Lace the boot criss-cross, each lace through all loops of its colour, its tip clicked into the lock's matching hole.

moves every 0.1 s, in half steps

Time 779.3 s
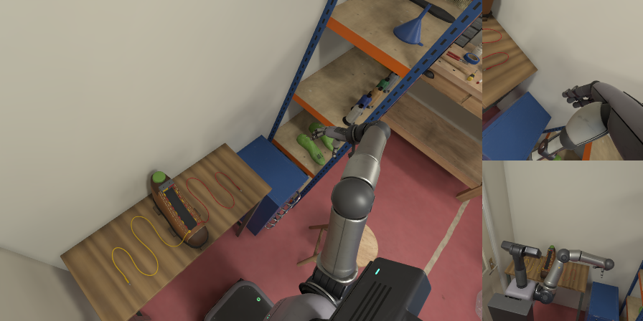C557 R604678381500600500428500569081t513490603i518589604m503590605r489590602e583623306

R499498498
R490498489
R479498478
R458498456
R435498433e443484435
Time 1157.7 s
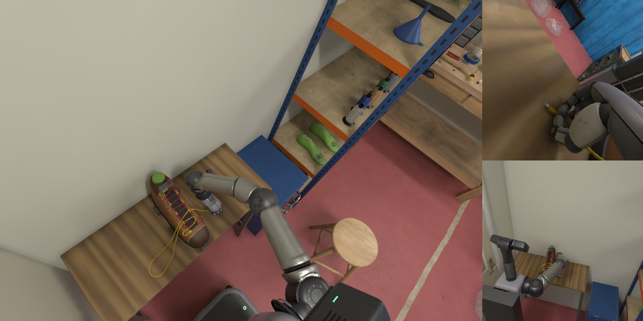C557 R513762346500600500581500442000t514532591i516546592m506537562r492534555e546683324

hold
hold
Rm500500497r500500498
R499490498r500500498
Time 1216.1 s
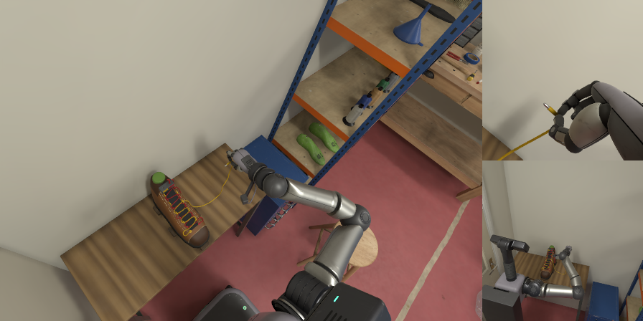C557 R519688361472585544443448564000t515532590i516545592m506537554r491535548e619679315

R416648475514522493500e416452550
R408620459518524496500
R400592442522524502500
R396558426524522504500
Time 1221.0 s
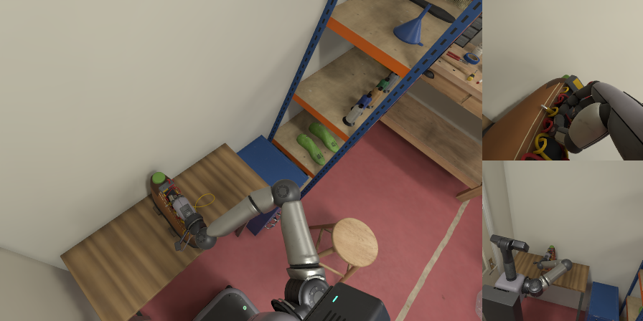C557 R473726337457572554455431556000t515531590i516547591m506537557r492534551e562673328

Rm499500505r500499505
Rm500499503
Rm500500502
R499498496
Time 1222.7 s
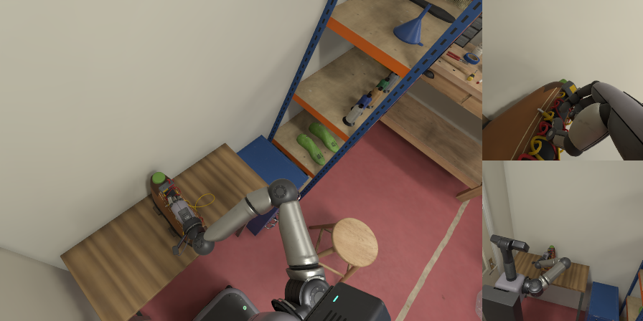C557 R473724334465571561452430554005t515527590i515552591m505537562r492533555e558671327

R469510483527518470500
R476514496520514479500
R484516504
R491516510
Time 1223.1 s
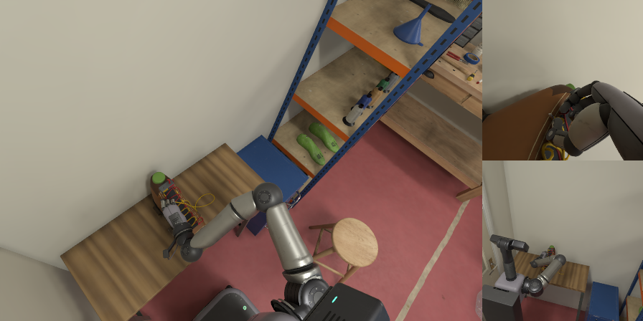C557 R470726333478567570448431550005t515527590i515552591m505537562r492533555e547671323

R495512509
R497506505501500498500
hold
hold
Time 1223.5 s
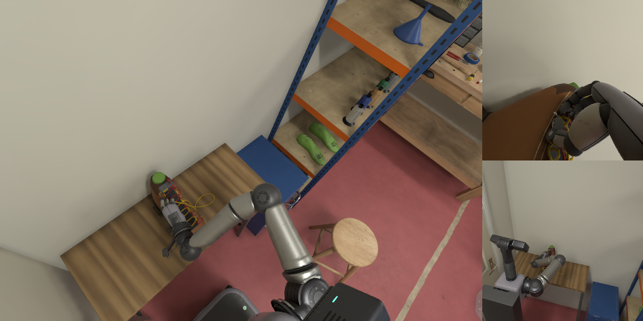C557 R469728335479567571447431550005t515527590i515552591m505537562r492533555e546672323

hold
R501498498t500504500i501496500
Rt500505500
Ri500495500
Rt500503500i500495500
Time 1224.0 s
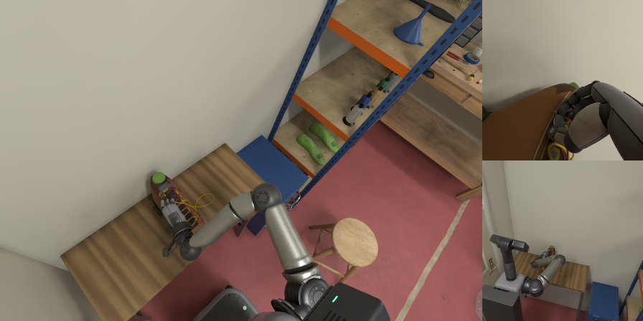C557 R469728335479567571447431550000t515531590i515547592m505537562r492533555e546672323

Rt500502500i500495500
Rt500503501i501495500
Rt500501499i500498499
Rt500504498i501495497m500500498r500500498
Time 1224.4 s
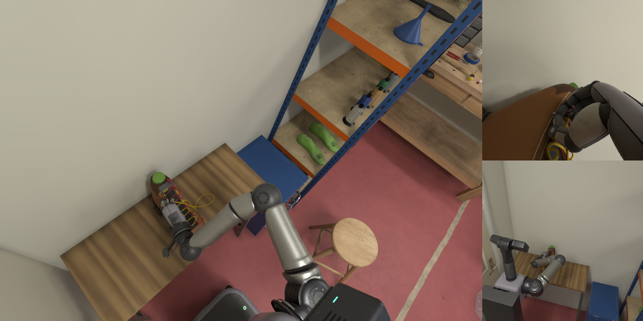C557 R469727334479567571447431550000t515531591i516545592m505537562r492533555e546672323

Rt501505497m500500497
Ri501495497r500500497
Rm500500497
Rr500500498
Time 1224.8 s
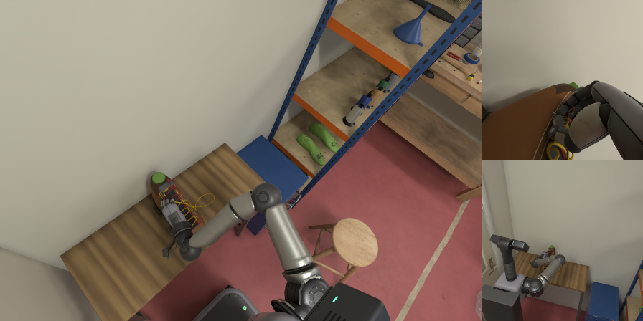C557 R469727335479567571447431550000t515531591i516545592m505537558r492533552e546672323

Rm500500497r500500498
hold
Rm500500497r500500498
hold
R493500494497496505500e505508503
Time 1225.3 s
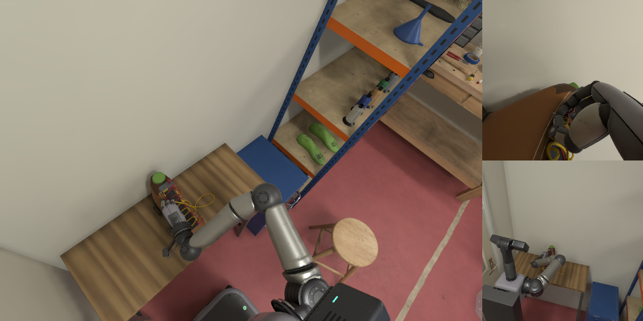C557 R469727335479567571447431550000t515531591i516545592m505537555r492533550e546672323

R488502491492490508500m500501499r500501499e514510508
R479504486486484513500e514510508
R473504484486482513500e514508508
R470504482489484511500e498506499
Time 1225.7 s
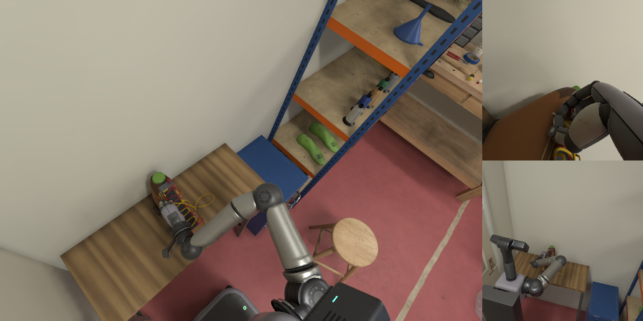C557 R467728333471570565448431550000t515531591i516545592m505538554r492534549e548673324

R468504479r500501499e485506494
R470504480e481506493
R472504482
hold
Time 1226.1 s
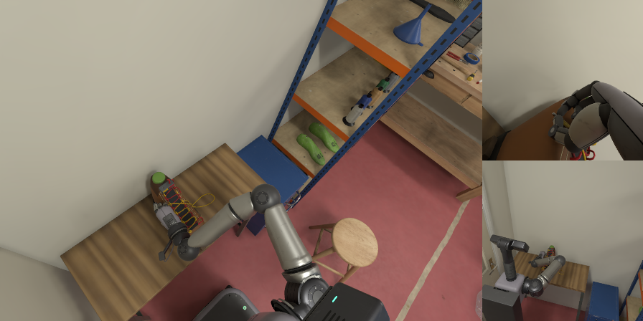C557 R462729330466571562448431550000t515531591i516545592m505538554r492535548e545674323

hold
hold
hold
hold
hold
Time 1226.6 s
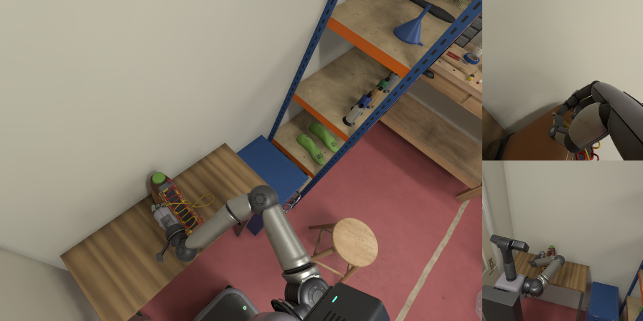C557 R461729330466571562448431550000t515531591i516545592m505538554r492535548e544675323

R495506480493500494500
R488516460487500486500
R478532428477500471500
R469546399467500460500
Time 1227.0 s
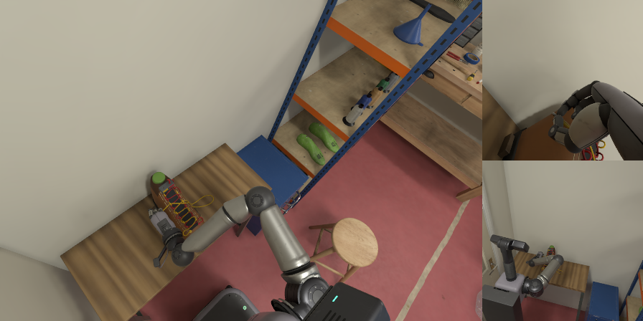C557 R459733324472578557442439555000t515531591i516545592m505538554r492535548e542675321

R461556376462500450500e427518456
R458562362456500447500
R457566358453500444500
R461568361452498446500
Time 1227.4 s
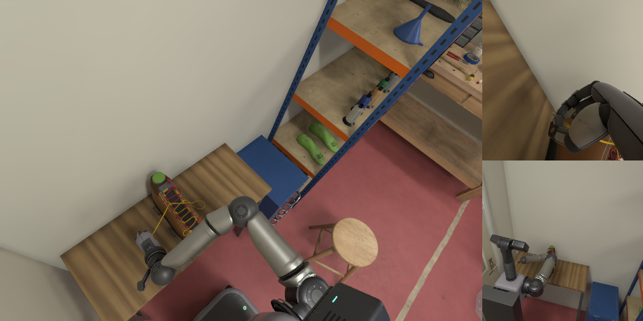C557 R453743303496593538430471565000t515531591i516545592m505538554r492535548e530678314

R478570389452498456500
R501568428451496472500
R526560480456498492500e535540532
R546550523463498507500
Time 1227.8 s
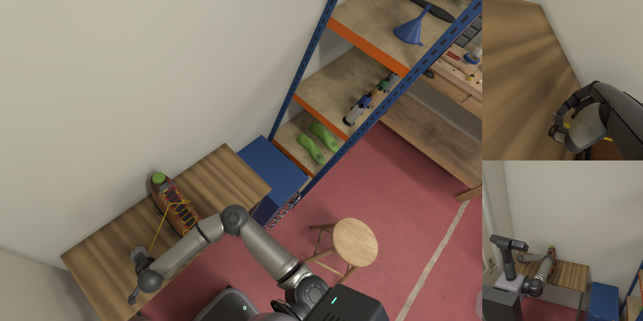C557 R454753292510598514426498568000t515531591i516545592m505538554r492535548e525684310

R554544547469500516500
R554540552474500520500
R539538539
R525534521489500510500
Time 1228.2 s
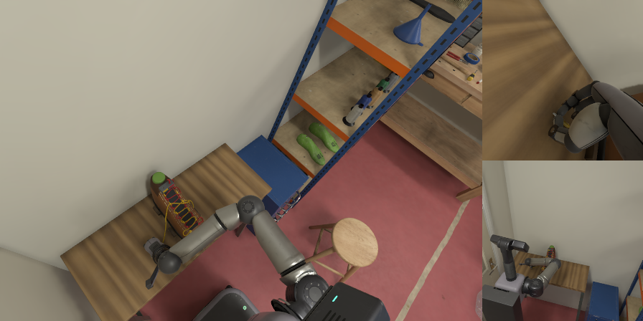C557 R461759299501600501427500568000t515531591i516545592m505538554r492535548e537688319

R511524507
hold
R502504501
hold
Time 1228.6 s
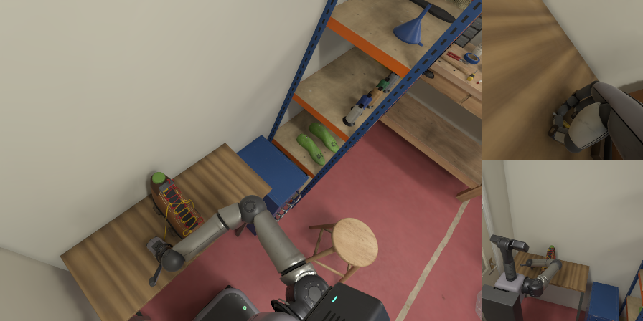C557 R461762299500600500426500568000t515531591i516545592m505538554r492535548e539689320

hold
hold
hold
Rt500504498i501496498
Rt500501499i500499499
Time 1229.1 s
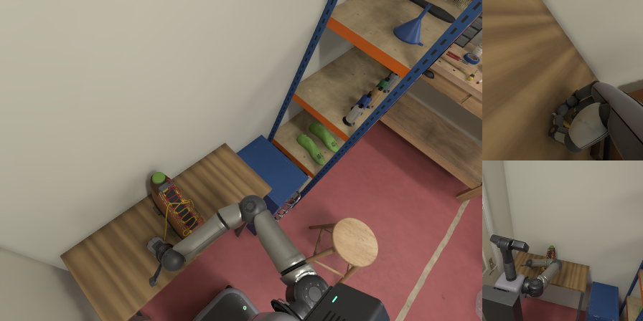C557 R462762300500600500427500568000t515531591i516545592m505538554r492535548e539689320

Rt500499500i500501500
Rt500498500i499502500
Rt500496500i499504500
Rt500496500i499507500m500500502r500499503
